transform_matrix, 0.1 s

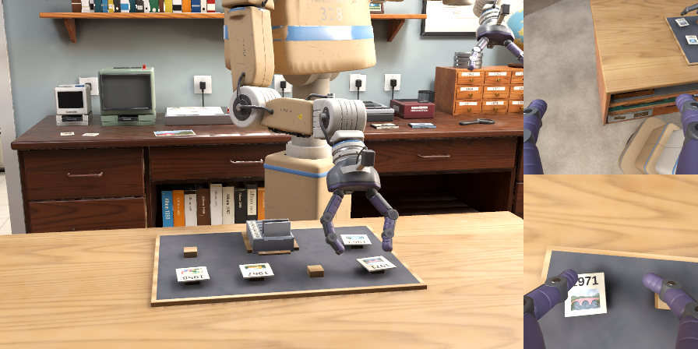R 437 -482 903, 43 -40 -81, -65 -76 3, 66, tips 0 -41 146, 0 41 146. L 429 187 1152, 40 -61 -68, -78 -62 10, 126, tips 0 75 146, 0 -74 147. Base. Camera 879 -1303 1256, -60 76 -25, 78 62 0
right matrix: 0.620 -0.654 0.434 0.437 -0.515 -0.756 -0.404 -0.482 0.592 0.027 -0.806 0.903; gripper: 0.066; thumb: 0.000 -0.041 0.146; index: 0.000 0.041 0.146
left matrix: 0.481 -0.779 0.403 0.429 -0.489 -0.620 -0.614 0.187 0.728 0.098 -0.678 1.152; gripper: 0.126; thumb: 0.000 0.075 0.146; index: 0.000 -0.074 0.147
base: 0.000 0.000 0.000

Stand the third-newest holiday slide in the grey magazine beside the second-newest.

right matrix: 0.752 -0.619 0.227 0.457 -0.586 -0.785 -0.201 -0.471 0.302 0.018 -0.953 0.900; thumb: 0.000 -0.042 0.146
left matrix: 0.480 -0.779 0.404 0.429 -0.489 -0.619 -0.614 0.187 0.728 0.098 -0.678 1.152
